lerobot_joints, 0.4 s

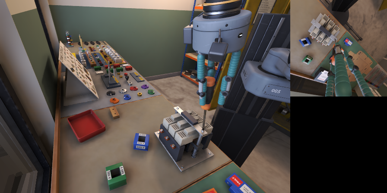R joints 1 56 19 102 -26 86 55, 365 -237 1143, -14 18 -97, -68 69 23, 37. Torso joints 881. Base. Camera 739 -276 1345, -78 -32 -54, -41 91 4
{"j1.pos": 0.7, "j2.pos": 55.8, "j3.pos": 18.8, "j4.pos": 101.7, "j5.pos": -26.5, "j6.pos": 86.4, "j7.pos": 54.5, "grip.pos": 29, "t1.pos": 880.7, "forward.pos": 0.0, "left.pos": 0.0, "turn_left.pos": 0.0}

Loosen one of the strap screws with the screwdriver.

{"j1.pos": -0.7, "j2.pos": 57.6, "j3.pos": 16.7, "j4.pos": 104.2, "j5.pos": -25.5, "j6.pos": 83.7, "j7.pos": 55.1, "grip.pos": 15, "t1.pos": 880.7, "forward.pos": 0.1, "left.pos": 0.1, "turn_left.pos": 0.0}
